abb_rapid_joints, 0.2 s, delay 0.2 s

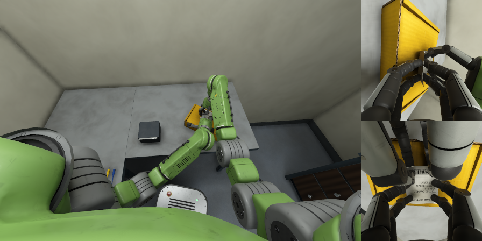R joints -14 18 37 53 128 136 67, 580 -75 86, 1 -1 -100, 25 97 0, 40, tips 18 -28 147, 18 28 146, -18 28 146, -18 -28 146. L joints -44 -15 33 89 126 78 17, 527 -61 98, 78 -8 -62, 61 -7 79, 0, tips 18 8 147, 18 -6 147, -18 -7 146, -18 7 146. Torso joints 771. Base. Head 10 58. Camera 99 12 754, 52 9 -85, 17 -98 0
T_ROB_R: MoveAbsJ [-14.1,17.9,37.0,52.6,128.1,136.5,67.3], vmax, fine, tool0;
T_ROB_R: g_MoveTo 40.4;
T_ROB_R: Set_thumb [18.4,-28.3,146.8];
T_ROB_R: Set_index [18.4,28.0,146.3];
T_ROB_R: Set_middle [-18.4,27.5,146.5];
T_ROB_R: Set_ring [-18.4,-27.7,146.0];
T_ROB_L: MoveAbsJ [-43.6,-14.9,32.9,89.5,126.4,77.5,17.3], vmax, fine, tool0;
T_ROB_L: g_MoveTo 0.0;
T_ROB_L: Set_thumb [18.3,8.0,146.7];
T_ROB_L: Set_index [18.4,-5.7,146.7];
T_ROB_L: Set_middle [-18.4,-7.4,146.5];
T_ROB_L: Set_ring [-18.4,7.1,146.4];
Set_torso [771.4];
Set_base [0.0,0.0,0.0];
Set_head [10.1,57.9];

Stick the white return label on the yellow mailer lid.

T_ROB_R: MoveAbsJ [-13.9,17.7,36.4,52.8,129.0,135.8,67.5], vmax, fine, tool0;
T_ROB_R: g_MoveTo 39.5;
T_ROB_R: Set_thumb [18.4,-27.2,146.7];
T_ROB_R: Set_index [18.4,28.4,146.4];
T_ROB_R: Set_middle [-18.4,27.9,146.8];
T_ROB_R: Set_ring [-18.4,-28.1,146.7];
T_ROB_L: MoveAbsJ [-44.7,-17.3,32.8,91.9,124.7,76.7,19.1], vmax, fine, tool0;
T_ROB_L: g_MoveTo 5.6;
T_ROB_L: Set_thumb [18.2,13.3,146.3];
T_ROB_L: Set_index [18.4,-12.0,146.4];
T_ROB_L: Set_middle [-18.4,-12.4,145.9];
T_ROB_L: Set_ring [-18.4,12.7,146.1];
Set_base [0.0,0.1,0.0];
Set_head [10.0,57.9];
